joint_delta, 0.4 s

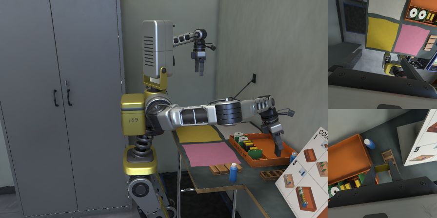R joints 111 42 -111 90 -93 69 -125, 568 -230 145, 38 -4 -93, -11 -99 0, 36. L joints -6 136 43 101 -37 104 -141, 310 258 388, 0 0 -100, 0 -100 0, 110. Torso joints 437. Base. Camera -30 -1273 674, 8 95 -31, 100 -9 -1

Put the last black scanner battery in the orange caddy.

R508427495500485559725494 B500500500
